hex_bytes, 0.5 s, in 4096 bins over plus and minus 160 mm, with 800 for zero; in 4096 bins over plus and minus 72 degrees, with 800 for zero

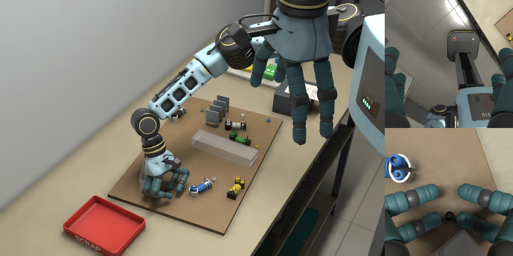R -57 1026 1017, 29 91 -30, -72 0 -70, 17, tips 18 -17 109, 19 17 109, -19 16 109, -19 -16 109. L 127 406 578, 0 100 0, -32 0 95, 112, tips 19 66 131, 19 -66 131, -19 -66 131, -19 66 131. Base. Camera 1040, 0 61 79, 100 0 0

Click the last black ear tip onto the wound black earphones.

800800800800800800F4D80085D7FE8007AA7FF8007AB8008008427F9805800802800800800000800800800800800800800800800800800800800800800
